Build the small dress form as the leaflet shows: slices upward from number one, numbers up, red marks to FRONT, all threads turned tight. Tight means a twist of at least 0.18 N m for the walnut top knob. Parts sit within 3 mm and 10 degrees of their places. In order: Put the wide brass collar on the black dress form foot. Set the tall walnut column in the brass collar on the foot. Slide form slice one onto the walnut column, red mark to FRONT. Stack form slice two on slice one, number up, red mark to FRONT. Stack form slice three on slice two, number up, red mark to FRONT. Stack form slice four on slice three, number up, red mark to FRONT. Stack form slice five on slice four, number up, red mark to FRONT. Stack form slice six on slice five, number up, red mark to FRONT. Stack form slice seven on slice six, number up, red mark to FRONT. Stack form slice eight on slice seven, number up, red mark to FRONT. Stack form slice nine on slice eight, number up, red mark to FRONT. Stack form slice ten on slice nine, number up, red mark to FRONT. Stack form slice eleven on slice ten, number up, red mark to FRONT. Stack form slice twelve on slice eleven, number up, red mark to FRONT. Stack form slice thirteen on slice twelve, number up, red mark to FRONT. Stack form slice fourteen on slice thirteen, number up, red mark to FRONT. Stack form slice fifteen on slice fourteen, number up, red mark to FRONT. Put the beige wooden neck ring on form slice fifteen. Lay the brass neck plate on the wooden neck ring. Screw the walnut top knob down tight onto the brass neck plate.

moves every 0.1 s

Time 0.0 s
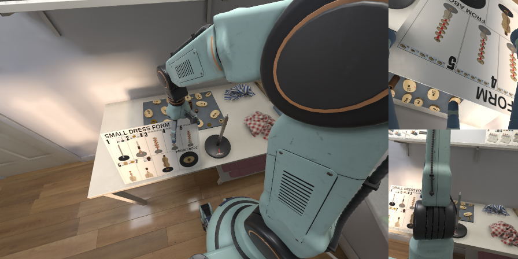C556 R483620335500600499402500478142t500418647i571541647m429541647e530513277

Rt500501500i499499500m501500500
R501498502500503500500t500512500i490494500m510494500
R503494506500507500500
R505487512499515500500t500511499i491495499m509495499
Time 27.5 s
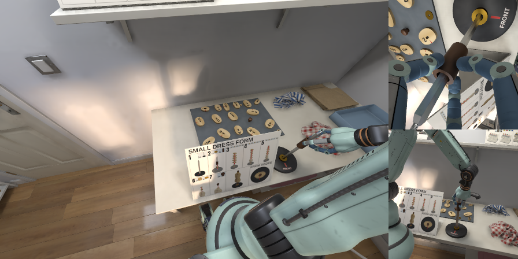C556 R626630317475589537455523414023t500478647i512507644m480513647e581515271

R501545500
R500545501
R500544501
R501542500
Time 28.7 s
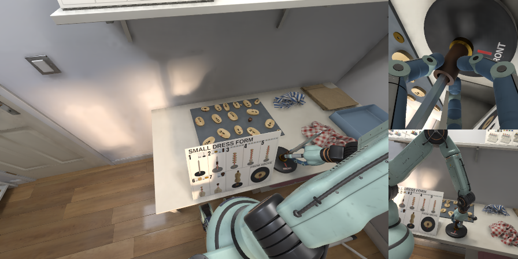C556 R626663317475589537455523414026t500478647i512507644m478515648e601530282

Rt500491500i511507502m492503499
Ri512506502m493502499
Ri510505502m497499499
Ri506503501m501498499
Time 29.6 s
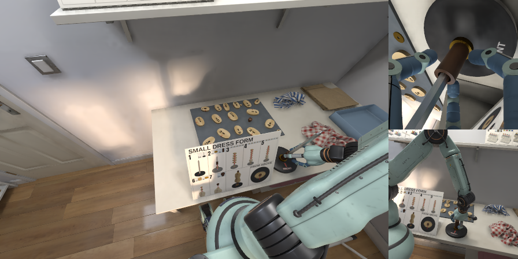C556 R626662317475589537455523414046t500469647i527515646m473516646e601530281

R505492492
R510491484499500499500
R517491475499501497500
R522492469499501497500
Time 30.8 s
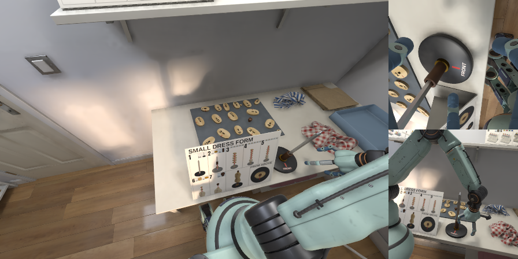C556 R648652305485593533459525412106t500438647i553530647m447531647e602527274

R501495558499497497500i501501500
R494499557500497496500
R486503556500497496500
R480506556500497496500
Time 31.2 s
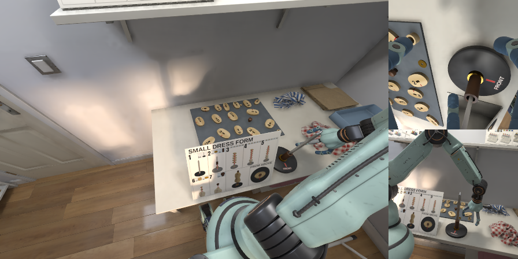C556 R648651330488595530465525410109t500438646i554531647m446531647e598531286

R477508554500496496500
R475509554500496497500
R475509554500497497500
R474509555500497496500
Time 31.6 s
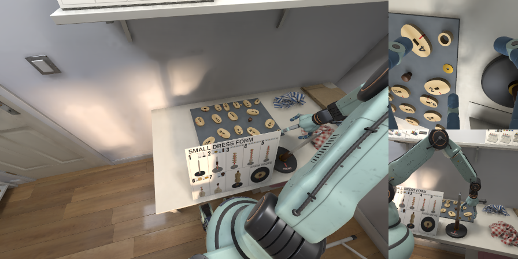C556 R637655356492596528472525407109t500438646i554531647m446531647e593535298

R473508555500497496500
R473507554501497496500
R472507553501496497500
R471507552500496497500
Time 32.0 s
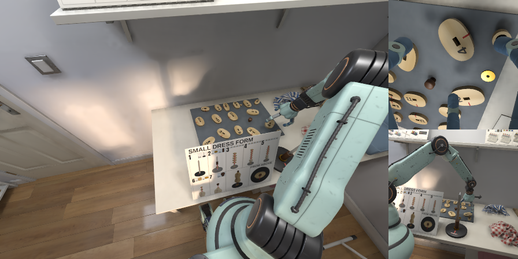C556 R625659380496596528478526406109t500438646i554531647m446531647e586543309

R471507552500497496500
R471507552501497496500
R474509547501497497500
R477511543501496497500
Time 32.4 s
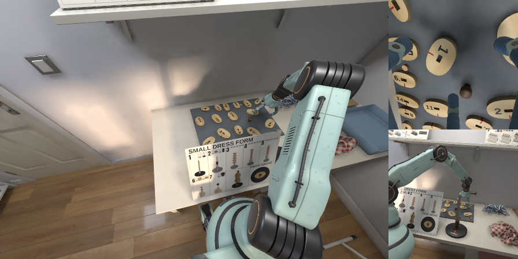C556 R614662400499596527484527405109t500438646i554531647m446531647e580554320

R482512534501497497500
R486512527501497497500
R491509518
R495506510500499499500
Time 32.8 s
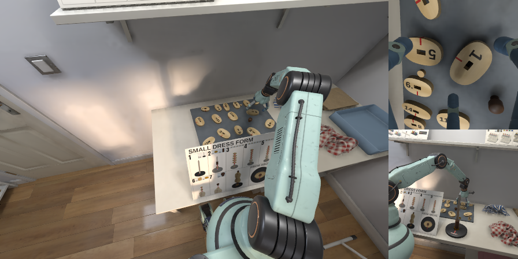C556 R607667413502596527490527404109t500438646i554531647m446531647e577564327

R497503504
R499501501
hold
hold
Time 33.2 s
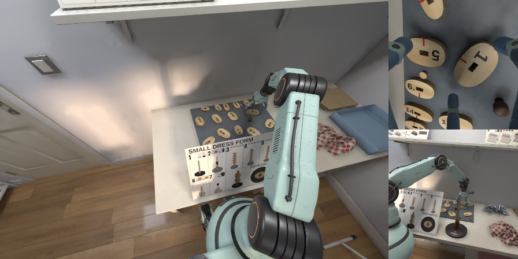C556 R606668415502596527490527404109t500438646i554531647m446531647e576565327

R500504500
R500507500
R500511500
R500513499
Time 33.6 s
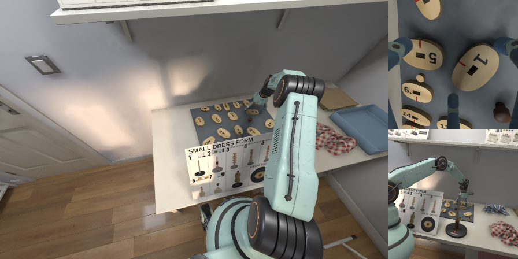C556 R606671415502596527490527404109t500438646i554531647m446531647e577567328

R500512499
R500509500t500507500i495497500m505497500
R500505500t500513500i490494500m510494500
R500503499i490494500m510494500
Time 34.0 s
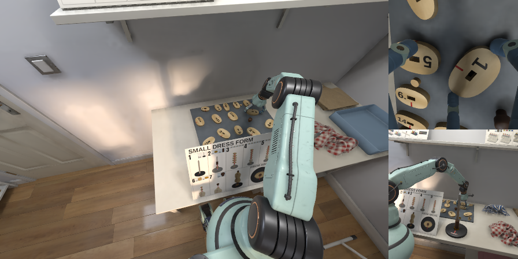C556 R606675415502596527490527404095t500446647i550528647m451528647e577569329

Ri496498500m503498500
Rt500503500i501502500m499502500
Rt500492500i497500500m503500500
Rt500495500i492497500m508497500
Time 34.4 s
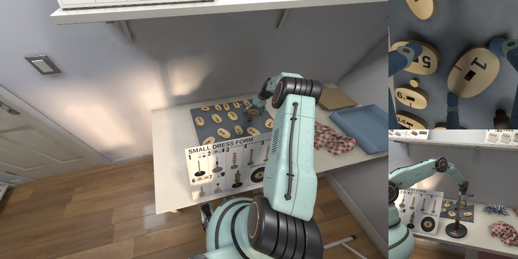C556 R606675415502596527490527404095t500447647i550528647m450528647e577569329

hold
Rt500502500i491496500m510496500
Ri491497500m509497500
Rt500502500
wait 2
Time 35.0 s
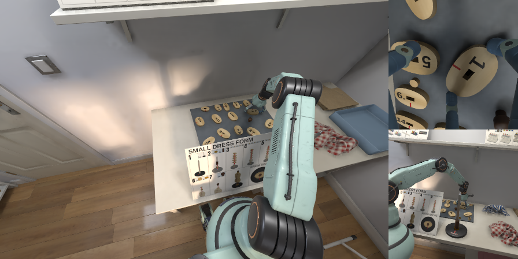C556 R606675415502596527490527404092t500447647i549525647m451525647e577569329

R500496500500499499500
R500491498500498499500
R500483494500493500500
R500475488500486500500
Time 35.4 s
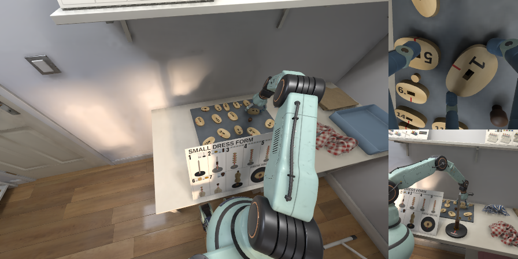C556 R606673414502596527493527404092t500447647i549525647m451525647e577566327

R500467480500476500500
R500462473500468500500
R500459467499461500500
R500459463499458500500
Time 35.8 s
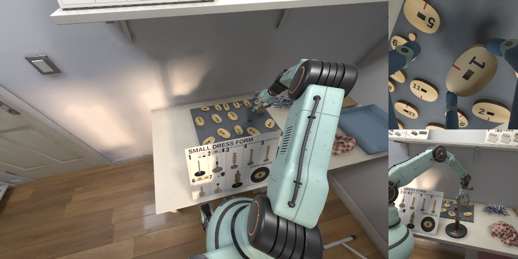C556 R605655403490596526538528412092t500447647i549525647m451525647e578551319

R501458461499457501500
R502457460499456501500
R503457459499456500500
R504457458499456500500
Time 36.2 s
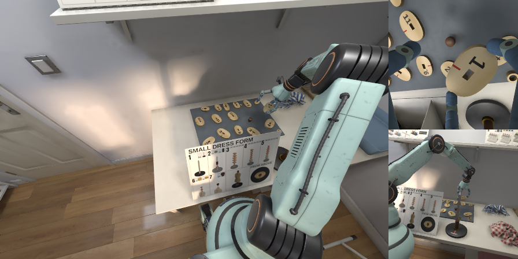C556 R605639388477596517579528446092t500447647i549525647m451525647e579538309

R505459457498457500500
R507458457498457500500
R508458457498457500500
R509458457498457500500
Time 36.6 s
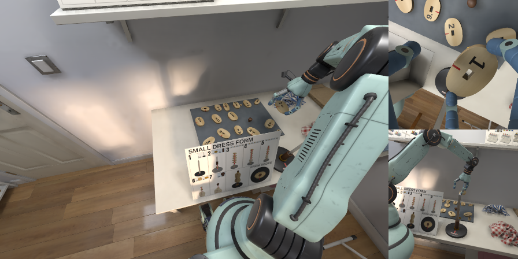C556 R608619367473596498595527513092t500447647i549525647m451525647e578530300

R511458458498456500500
R512459458498457499500
R514465457498457499500
R516471456498457500500
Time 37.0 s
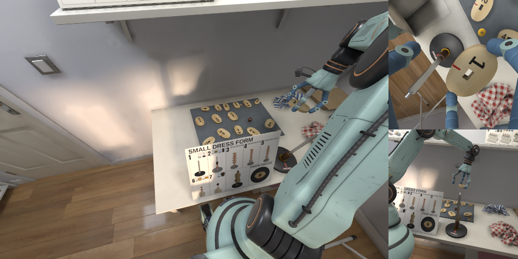C556 R613602348481596482569527568092t500447647i549525647m451525647e574522291

R517481454498456500500
R518489454499457499500
R517495458499461499500
R515499465498467499500
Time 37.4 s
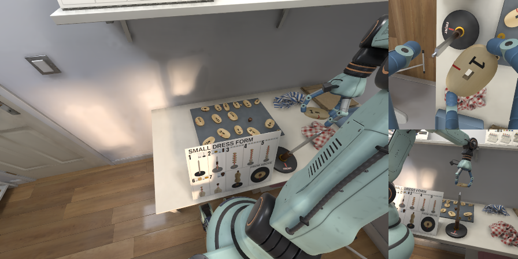C556 R621596328495596474516526595092t500447647i549525647m451525647e568515280

R511500476498477499500
R507500485499486500500
R503500493499493500500
R501500498
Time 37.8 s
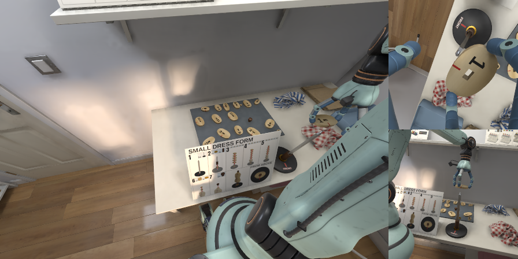C556 R624596321502596473493527596092t500447647i549525647m451525647e566512276

hold
R500500500500500500500
hold
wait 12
R501502496501500500500
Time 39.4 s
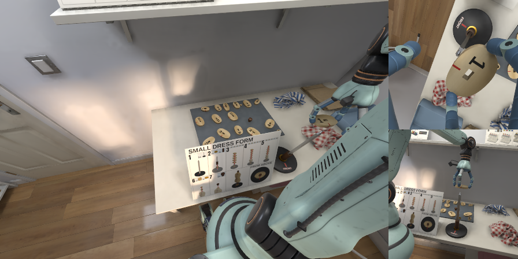C556 R624596321502596472492528596092t500447647i549525647m451525647e566512276

R501504492502501499500
R501506487502502499500
R501508485503502499500
R501509489502502500500
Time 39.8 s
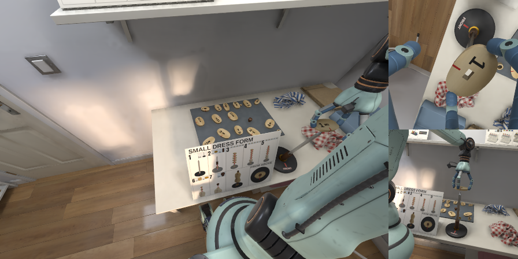C556 R625599316503597476494524597092t500447647i549525647m451525647e564511273

R500509493501501500500
R500510498
R500510500
R500510500
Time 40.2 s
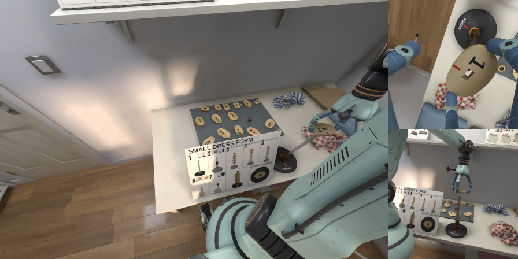C556 R625603314503597477495524597092t500447647i549525647m451525647e564511273

R500511500501500500500
R501513500503500500500
R501514499506500500500
R500515498511500501500
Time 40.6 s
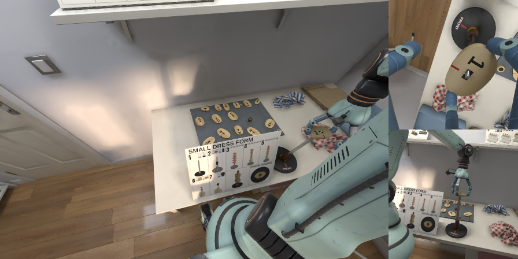C556 R625608314502598481495519598092t500447647i549524647m452524647e564511272

R500516497515500501500
R500516496517500501500
R500516497518500501500
R500516498518500501500
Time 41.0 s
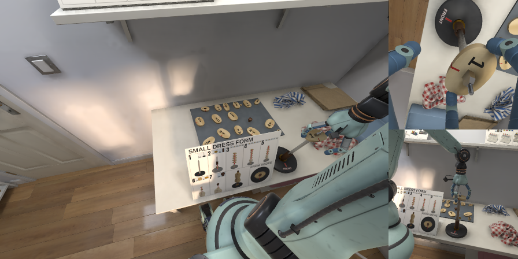C556 R625615314501600502495498600092t500447647i549525647m452524647e562509267

R500517498518499501500
R500518498517499501500
R501520498516500500500
R501528499510500500500
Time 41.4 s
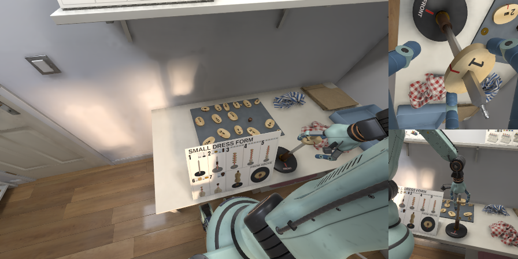C556 R625623314500595531495469595092t500447647i549525647m452525647e564509265

R500536500504500500500
R500542501
R501543501499500500500
R500544501498500500500
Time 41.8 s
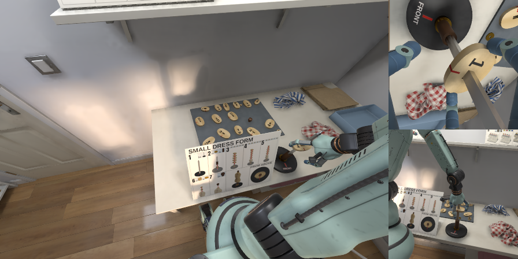C556 R625640314500594533495467594092t500447647i549525647m452525647e575513272

R500542501498500500500
R501536500
R501527500499500499500
R500517500
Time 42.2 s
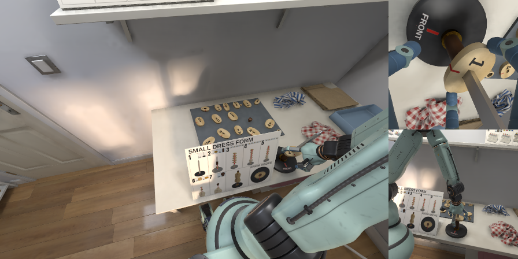C556 R625656313500595531495469595091t500447647i550525647m453524647e586520279

R500509500
R500504500t500498500i494500500m504501500
Rt500493500i500504500m497505500
Rt500490500i505507500m493507500
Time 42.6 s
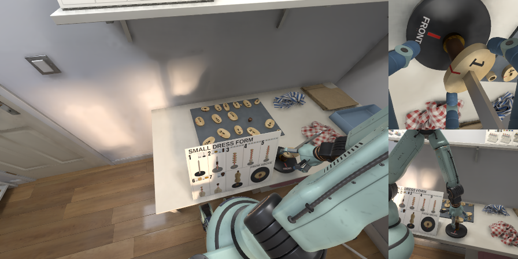C556 R625658314500595531495469595094t500445647i550525647m452526647e587521280

Ri505507500m493507500
Rt500495500i505505500m494504500
Ri502502500m498501500
Ri501500500
hold
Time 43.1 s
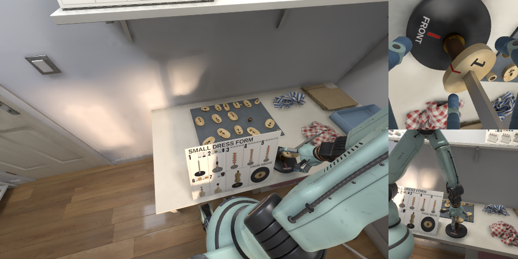C556 R625658314500595531495469595111t500437647i555532647m445532647e587521280

hold
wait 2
R500497499
R500495497
R501493491499500500500
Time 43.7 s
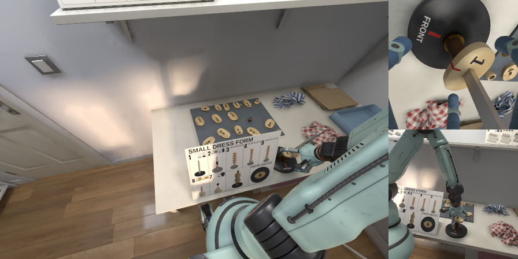C556 R625657313500595531495469595111t500437647i555532647m445532647e586520279

R501491483
R502490472498500500500
R502491463497500500500
R502493457496500500500
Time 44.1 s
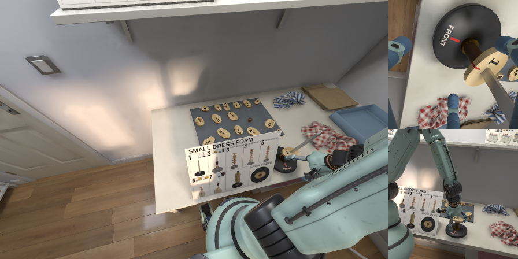C556 R626653299500596528494472596111t500437647i555532647m445532647e584517273

R503493456496501500500
R503489462496501500500
R502484472496502500500t500499500i501501500m499501500
R502474489496505500500
